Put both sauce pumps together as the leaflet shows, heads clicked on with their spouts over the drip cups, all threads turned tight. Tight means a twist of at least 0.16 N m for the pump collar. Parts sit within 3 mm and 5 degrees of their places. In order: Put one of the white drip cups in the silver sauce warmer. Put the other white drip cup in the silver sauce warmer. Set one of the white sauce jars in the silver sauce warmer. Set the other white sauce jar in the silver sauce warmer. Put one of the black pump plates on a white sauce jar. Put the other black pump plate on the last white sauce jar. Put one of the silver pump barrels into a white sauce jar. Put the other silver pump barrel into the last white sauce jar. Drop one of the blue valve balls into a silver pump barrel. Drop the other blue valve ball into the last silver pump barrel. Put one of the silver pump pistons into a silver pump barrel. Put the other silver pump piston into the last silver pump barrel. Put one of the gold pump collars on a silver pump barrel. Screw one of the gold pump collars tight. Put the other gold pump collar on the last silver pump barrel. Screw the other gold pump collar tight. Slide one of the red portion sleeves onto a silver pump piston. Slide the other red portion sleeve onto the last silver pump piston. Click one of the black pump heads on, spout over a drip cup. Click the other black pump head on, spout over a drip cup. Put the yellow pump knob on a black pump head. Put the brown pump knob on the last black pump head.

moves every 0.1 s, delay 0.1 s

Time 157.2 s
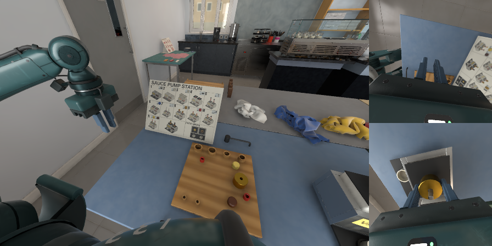C539 R641590283500600500548500588051e632532209 L438568322501600499535500594017e378534283

R500501500500554500500
R500501499499554500500
R500501499500553500500e500498501
R500501499500553500500
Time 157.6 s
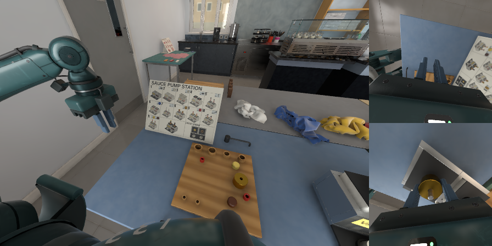C539 R641590283500600500593500536051e632532209 L438568322500600499535500594017e378534283

R500501500500554500500
R500501500500554500500
R500501500500554500500
R500501500500554500500
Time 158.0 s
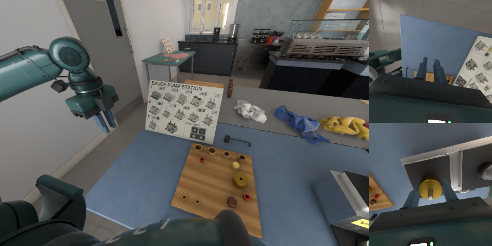C539 R641590283500600500586500450051e632533209 L438568322500600499535500594017e378534283

R500501500500554500500
R500501500500554500500
R500501500500553500500
R500501500500553500500
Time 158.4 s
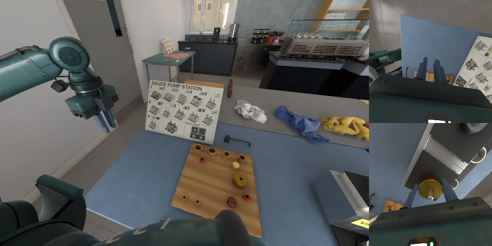C539 R641590283500600499533499406051e632533209 L438568322500600499535501594017e378534283

R500501500500554500500e499497499
R500501500500554500500
R500501500500554500500
R500500500500554500500
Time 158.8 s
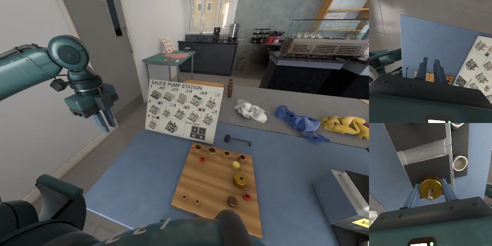C539 R641589283500600499448499415051e632532209 L438567322500600499535501594017e378534283

R500500500500554500500
R500500500500550500500
R500500500500532500500
hold
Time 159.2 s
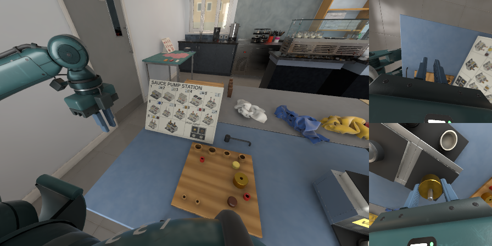C539 R641590283500600499406499466051e632532209 L438567322500600499535500594017e378534283

hold
hold
R501500500500500500510
hold
